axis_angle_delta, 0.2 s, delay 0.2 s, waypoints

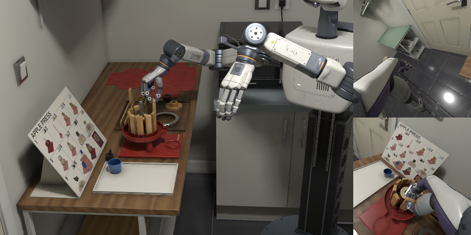R 375 -584 218, 19 17 -97, 74 -68 3, 6, tips 15 35 124, 24 56 125, 6 56 125, -10 43 56, -22 41 51. L 622 -71 416, 0 0 -100, -100 0 0, 96, tips 15 12 123, 21 -106 124, 4 -106 125, -13 -107 122, -28 -104 102. Base. Camera 1753 583 1059, -71 -54 -46, -59 81 -4

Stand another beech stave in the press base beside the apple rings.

right position: 0.5 0.5 -1.8; rotation: 0.05 -0.63 0.78 0.8; gripper: 0.0; thumb: 0.3 2.3 -1.0; index: -0.3 -1.3 -0.5; middle: 0.0 -1.2 -0.5; ring: 0.0 0.0 0.0; little: 0.0 0.0 0.0
left position: -0.1 0.0 0.0
base: 0.0 0.0 0.0
